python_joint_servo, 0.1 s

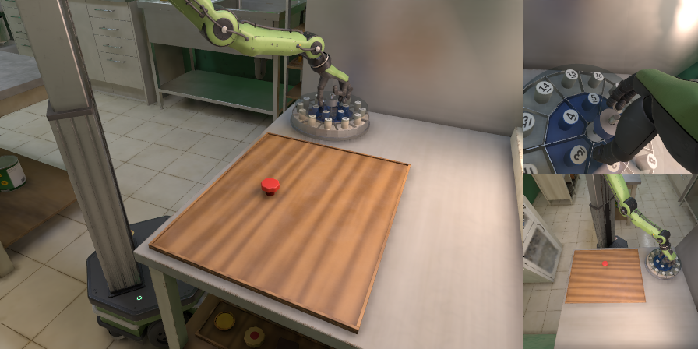R joints 35 1 45 -43 2, 669 -162 85, -1 1 -100, 100 -3 -1, 66, tips 15 8 124, 24 87 126, 6 91 125, -10 41 63. Torso joints 865. Base. Camera 7 -1146 568, 32 77 -56, 92 -39 -1
arm.servo_j([0.619, 0.011, 0.780, -0.758, 0.032])
arm.gripper.move(0.066)
arm.move_thumb(0.015, 0.008, 0.124)
arm.move_index(0.024, 0.087, 0.126)
arm.move_middle(0.006, 0.091, 0.125)
arm.move_ring(-0.010, 0.041, 0.063)
torso.move(0.865)
base.move(0.000, 0.000, 0.000)

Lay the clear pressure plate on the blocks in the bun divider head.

arm.servo_j([0.599, 0.012, 0.872, -0.831, 0.032])
arm.gripper.move(0.065)
arm.move_index(0.024, 0.086, 0.126)
arm.move_middle(0.007, 0.089, 0.125)
arm.move_ring(-0.010, 0.040, 0.065)
